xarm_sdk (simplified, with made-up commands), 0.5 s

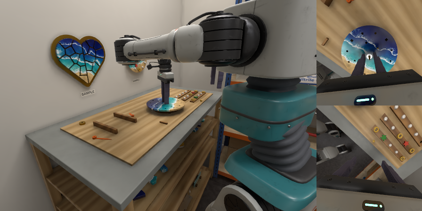R 449 -223 121, 0 1 -100, 89 -45 0, 99. L 508 104 55, 0 0 -100, 99 -16 0, 31. Base. Camera -206 527 334, 83 -44 -35, -47 -88 -2
right.set_servo_cartesian([449.1, -223.5, 121.2, -180.0, -0.4, 63.1])
right.set_gripper_position(657)
left.set_servo_cartesian([507.9, 103.9, 55.2, 179.8, -0.1, 80.6])
left.set_gripper_position(203)
base.move(0.0, 0.0, 0.0)

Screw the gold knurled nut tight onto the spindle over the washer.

right.set_servo_cartesian([449.0, -223.4, 121.3, -179.9, -0.4, 63.1])
left.set_servo_cartesian([510.0, 135.2, 112.8, 179.7, -0.1, 87.2])
left.set_gripper_position(257)
